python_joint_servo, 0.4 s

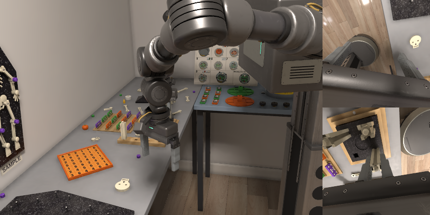R joints 88 46 -122 112 -59 -14 80, 427 -326 83, 0 0 -100, -96 29 0, 19. L joints 106 34 -127 115 -59 1 -151, 471 262 190, 0 0 -100, 67 -74 0, 110. Torso joints 833. Base. Camera 477 1040 655, -2 -93 -37, -100 4 -5
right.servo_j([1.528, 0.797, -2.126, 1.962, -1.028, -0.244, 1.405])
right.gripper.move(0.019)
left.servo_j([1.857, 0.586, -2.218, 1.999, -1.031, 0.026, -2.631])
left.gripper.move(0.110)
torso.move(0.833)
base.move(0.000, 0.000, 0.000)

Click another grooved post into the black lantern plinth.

right.servo_j([1.475, 0.783, -2.128, 1.901, -0.987, -0.255, 1.358])
right.gripper.move(0.000)
left.servo_j([1.853, 0.577, -2.217, 1.980, -1.031, 0.037, -2.638])
